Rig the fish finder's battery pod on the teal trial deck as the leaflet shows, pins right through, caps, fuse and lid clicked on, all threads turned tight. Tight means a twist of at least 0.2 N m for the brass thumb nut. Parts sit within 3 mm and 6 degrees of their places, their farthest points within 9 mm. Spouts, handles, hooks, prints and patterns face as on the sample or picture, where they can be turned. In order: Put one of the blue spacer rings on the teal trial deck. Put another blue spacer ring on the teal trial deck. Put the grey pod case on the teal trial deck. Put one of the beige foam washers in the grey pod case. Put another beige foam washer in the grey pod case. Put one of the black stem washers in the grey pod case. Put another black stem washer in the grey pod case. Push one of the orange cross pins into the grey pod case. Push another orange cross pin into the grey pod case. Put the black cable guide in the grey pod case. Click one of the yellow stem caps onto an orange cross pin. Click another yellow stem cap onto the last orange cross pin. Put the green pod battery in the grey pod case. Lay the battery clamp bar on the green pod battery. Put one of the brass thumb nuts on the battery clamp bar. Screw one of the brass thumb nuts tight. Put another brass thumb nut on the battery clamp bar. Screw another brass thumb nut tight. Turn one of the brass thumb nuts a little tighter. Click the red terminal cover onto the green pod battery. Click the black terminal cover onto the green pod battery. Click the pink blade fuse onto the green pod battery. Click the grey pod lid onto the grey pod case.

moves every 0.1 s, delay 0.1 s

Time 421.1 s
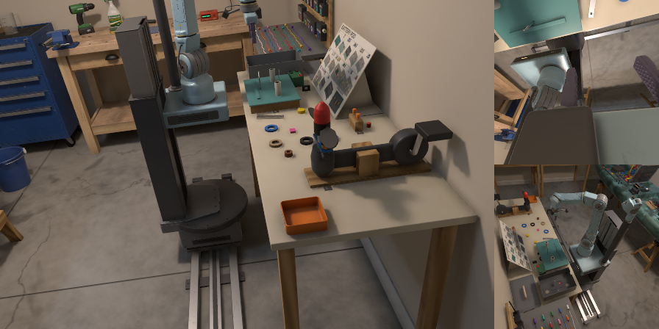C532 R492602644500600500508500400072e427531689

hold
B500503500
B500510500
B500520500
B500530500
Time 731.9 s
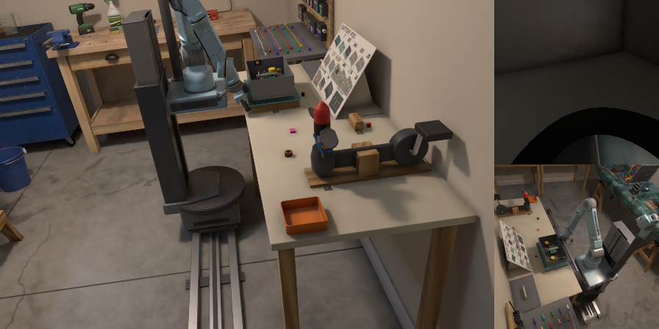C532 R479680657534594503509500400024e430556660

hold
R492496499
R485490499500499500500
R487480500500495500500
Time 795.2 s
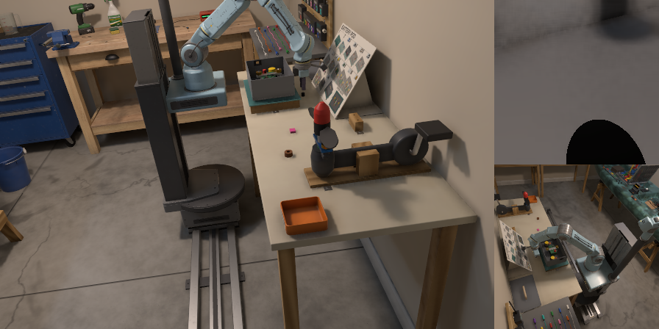C532 R542673675499600500492500600025e496567715

R500518500
R500514500
R499508500
hold
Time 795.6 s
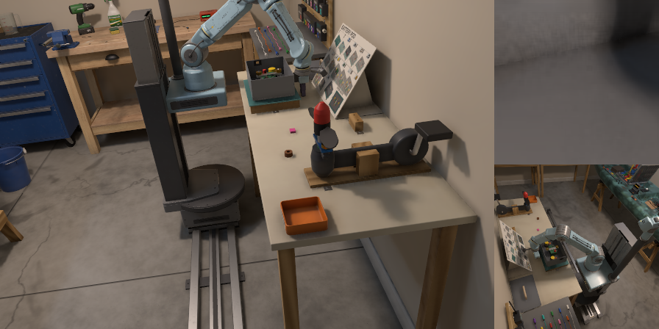C532 R542680675500600500492500600025e498570713

R500500500
R501500500499500500474
hold
R500500500
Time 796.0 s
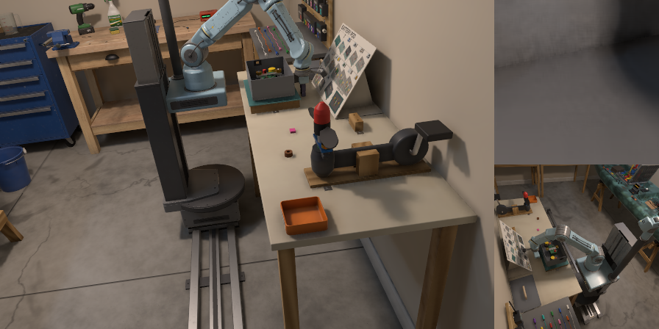C532 R542680675500600499492501600017e499570713

hold
hold
hold
hold
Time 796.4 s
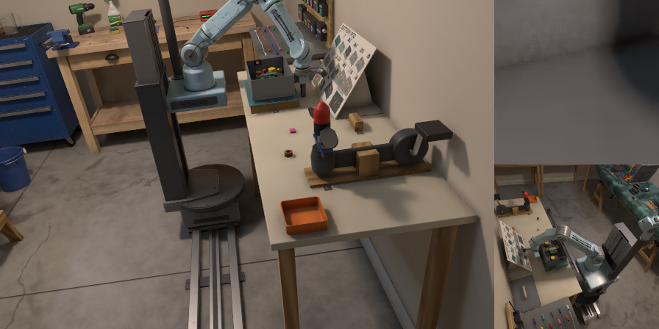C532 R542680675500600499492501600014e499570714

hold
R500491500
R500480500e490488500
R500468500e486482502
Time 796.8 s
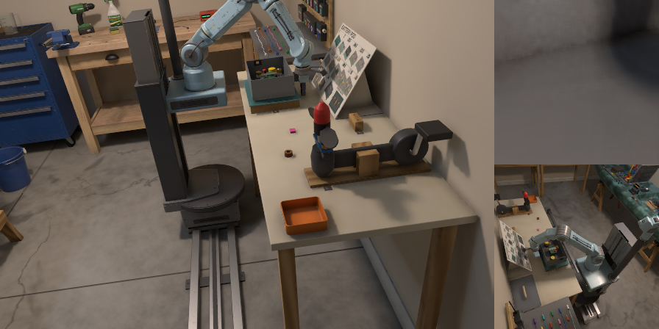C532 R542677675500600499492501600014e498570714

R500459499
R500454500500499500500
R499453500500496500500
R495455500500487500500
